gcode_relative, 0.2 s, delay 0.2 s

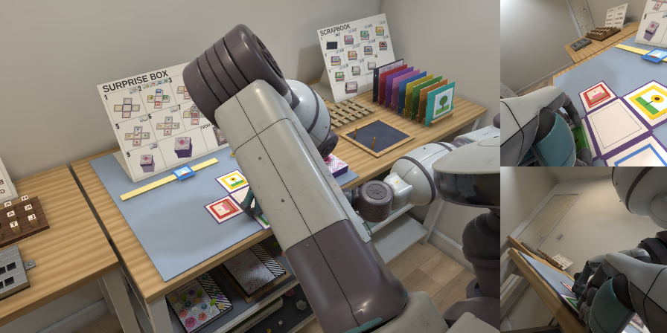R 634 -32 841, 54 47 -69, 51 47 72, 0, tips 30 55 100, 26 60 154, 8 54 92. L 680 -21 827, 12 1 -99, -3 -100 -2, 27, tips 24 -26 133, 25 -91 135, 9 -56 84. Base. Camera 106 455 1548, 64 -47 -61, -60 -80 0

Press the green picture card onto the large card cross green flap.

T1 M100 (index) -0.2 -0.8 -0.7
T1 M100 (middle) 0.9 0.7 0.0
T2 G91 G1 X0.0 Y0.0 Z0.0 A0.0 B0.0 C0.0 S25.8
T2 M100 (thumb) -0.8 2.9 3.0
T2 M100 (index) -1.7 -5.0 4.0
T2 M100 (middle) 0.3 -1.2 1.7
